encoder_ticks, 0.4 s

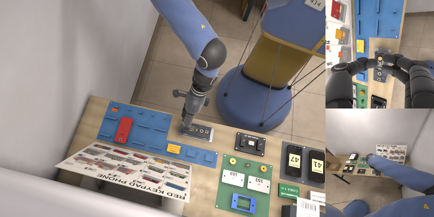R joints 116 52 -123 128 -68 -13 -30, 678 -302 83, 31 -5 -95, -93 -22 -29, 8, tips 0 -16 159, 15 15 160, -15 14 159. Torso joints 616. Base. Camera 1007 -214 1012, -33 -20 -92, -46 89 -3
3370,2635,648,3502,1272,1903,1704,8,0,-16,159,15,15,160,-15,14,159,616,0,0,2048

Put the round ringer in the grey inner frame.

3330,2533,675,3401,1265,2111,1711,6,0,-14,158,15,13,160,-15,14,159,615,0,0,2048
